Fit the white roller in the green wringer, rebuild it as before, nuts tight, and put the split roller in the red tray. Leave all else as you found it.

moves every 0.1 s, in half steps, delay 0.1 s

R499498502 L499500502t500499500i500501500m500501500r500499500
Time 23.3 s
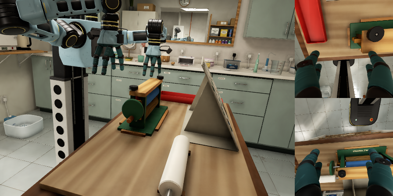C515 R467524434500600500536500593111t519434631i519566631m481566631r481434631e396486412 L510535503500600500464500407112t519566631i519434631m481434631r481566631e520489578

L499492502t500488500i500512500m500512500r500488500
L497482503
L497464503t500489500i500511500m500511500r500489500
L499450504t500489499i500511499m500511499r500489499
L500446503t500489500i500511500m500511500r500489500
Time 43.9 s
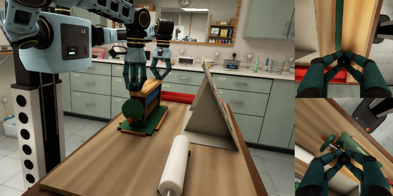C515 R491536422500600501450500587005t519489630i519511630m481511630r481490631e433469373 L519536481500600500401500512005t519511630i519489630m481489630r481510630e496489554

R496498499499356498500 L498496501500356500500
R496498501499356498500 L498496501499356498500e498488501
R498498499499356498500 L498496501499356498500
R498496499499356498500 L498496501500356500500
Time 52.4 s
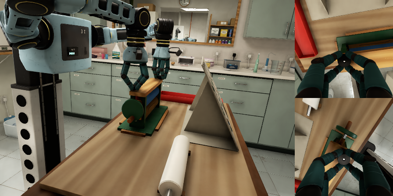C515 R491536422500600500404500470003t519491630i519510630m481507630r481492630e434474371 L519536482500600500466500406005t519511630i519489630m481493630r481509630e496487554

R499498498500356500500 L498496499500356500500
R499496498500356500500 L500496500500356500500
R499498498498356501500 L500496500500356500500
R499498498500356500500 L500496500500354500500e499486496
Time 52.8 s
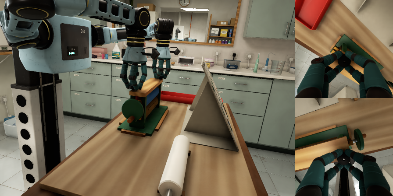C515 R491536422500600500467500406002t519491630i519509630m481507630r481492630e435477370 L519536482500600500555500417005t519511630i519489630m481493630r481509630e496486554

R500498500499356498500 L500496500500354500500
R500496500500356500500e504512499 L500494500500356500500
R500498500500356500500 L500494500500356500500
R500496500498356501500 L501496502500356500500
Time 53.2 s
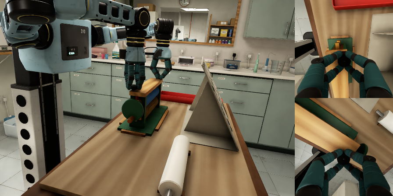C515 R491536422500600500538500407002t519491630i519509630m481507630r481492630e435479370 L519536481500600500597500475005t519511630i519489630m481493630r481509630e496485554

R498496501499356498500e502508499 L501496502500356500500
R498498501499356498500 L499494502500356500500
R498496501500354500500 L499494502500356500500
R498496501498354501500 L499496502500356500500
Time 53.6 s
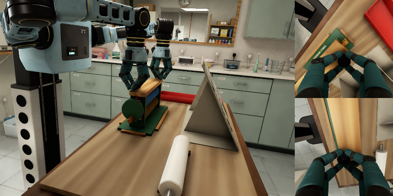C515 R491536422501600500594499465002t519491630i519509630m481507630r481492630e435481369 L519536481500600500584500554005t519510630i519489630m481492630r481509630e495484555

R498496501498356501500e504508501 L499496502500356500500e497484497
R498496501500364500500 L499494502500362500500t500495498i500509496m500506497r500493497
R498498501500398500500t499503498i500494497m500495497r500505497 L497494503500398500500t500498500i500503499m500502499r500498499
R498498501500438500500t499496500i500503500m500504500r500496500 L497494503500438500500t500501500i500499500m500499500r500501500
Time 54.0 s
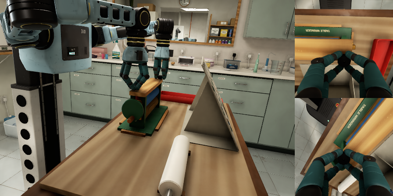C515 R491536422500600500590500544002t519491630i519509630m481507630r481492630e436483369 L519536481500600500519500598006t519510630i519488631m481492630r481509630e495482554

Rt499491501i500508501m500511501r500490501 Lt500503500i500497500m500497500r500503500
Rt499491501i500509501m500512501r500489501 Lt500505500i500496500m500495500r500505500
Rt499492501i500509501m500512501r500490501 Lt500508500i500495499m500491500r500509500
Rt500494501m500506501r500495501 Lt499506501i500495500m500490500r500510501
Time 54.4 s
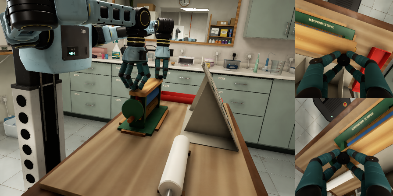C515 R491536422500600500580500560017t518483631i519516631m481516631r481483631e436483369 L519535482500600500501500600014t519514630i519484631m481488631r481512630e495481555

Rt500499500i500502500m500501500r500499500 Lt499503501i500497500m500493500
R498498501t500501500 Li500499500m500498500r500502500
Ri500499500r500501500
L498500501r500499500
L498502501
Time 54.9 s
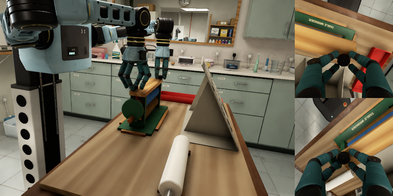C515 R491536422500600500580500560022t518481631i519519631m481519631r481481631e436483369 L519535482500600500501500600021t518519631i519481631m481481631r481519631e495481555

hold
hold
hold
hold
R496500501500546500500 L498500501500546500500
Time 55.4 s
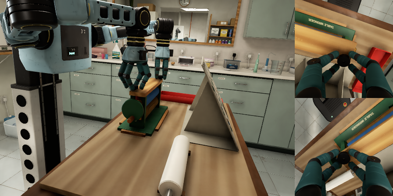C515 R491536422500600500580500560021t518481631i519519631m481519631r481481631e436483369 L519536482500600500501500600021t518519631i519481631m481481631r481519631e495481555

R496500501500592500500e501488504 L498500501500592500500
R498500501500628500500 L498500501500628500500
R498498501500640500500 L500498500500640500500
R498498501502644499500 L498498501502644499500
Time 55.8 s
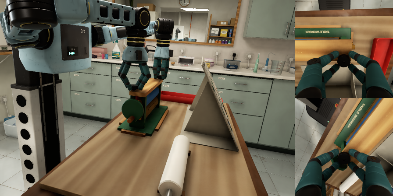C515 R491536422500600500597500523021t518481631i519519631m481519631r481481631e436482369 L519536481500600500540500592021t518519631i519481631m481482631r481519631e495482555

R498500501502644499500 L498498501502644499500
R498500501500644500500e499488502 L498498501499644498500
R496500501500644500500 L498500501500644500500
R496498501499646498500 L499500502500644500500e503506495
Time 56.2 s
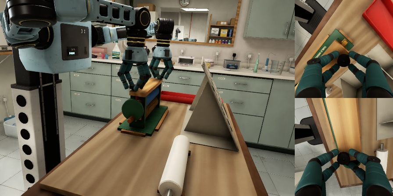C515 R491536422500600500583500444021t518481631i519519631m481519631r481481631e435481369 L519536481500600500594500533021t518519631i519481631m481482631r481519631e495484554

R496500501500646500500 L498500501500644500500
R498498499500646500500 L498500501500646500500
R498500501500644500500e499484504 L498500501500646500500
R498500501500644500500 L498498501500646500500
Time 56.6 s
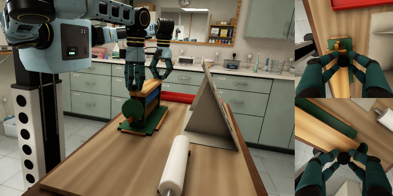C515 R491536422500600500514500401021t518481631i519519631m481519631r481481631e435479370 L519536481500600500588500452021t518519631i519481631m481482631r481519631e496485554

R499500502500644500500 L498498501499644498500
R498498501500644500500 L496498501499644498500
R498498501500646500500e497484505 L496500501500644500500
R498498501500646500500 L498500501500644500500e501504498
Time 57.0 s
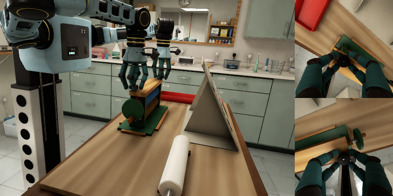C515 R491536422500600500436500423021t518481631i519519631m481519631r481481631e435476370 L519536481500600500523500403021t518519631i519481631m481482631r481519631e496487554

R498500501500646500500 L498500501500644500500
R498498501500644500500 L498498501498646501500
R496500501500644500500 L498498501500646500500
R498498501500644500500e499482509 L498498501500646500500
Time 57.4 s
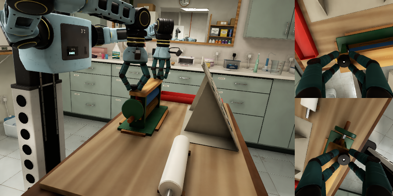C515 R491536422500600500400500496021t518481631i519519631m481519631r481481631e434473371 L519536481500600500444500417021t518519631i519481631m481482631r481519631e496488554

R498498501500644500500 L498500501500644500500
R498498501500644500500 L498500501500644500500e500502500
R498498501500644500500 L498498501500644500500
R498498501500646500500 L498498501500644500500
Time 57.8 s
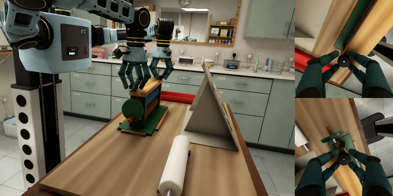C515 R491536422500600500437500578021t518481631i519519631m481519631r481481631e433469373 L519536481500600500400500497021t518519631i519481631m481482631r481519631e496489554

R498500501500646500500t500505500i500495500m500495500r500505500 L498498501500644500500t500495500i500504500m500504500r500495500
R498500501500646500500e498476513 L498500501500646500500
R498500501500636500500i500495500 L498500501500638500500t500495500i500504500m500504500
R498498501500598500500t500505500i500495500m500495500r500505500 L499500502500598500500t500495500i500504500m500504500r500495500
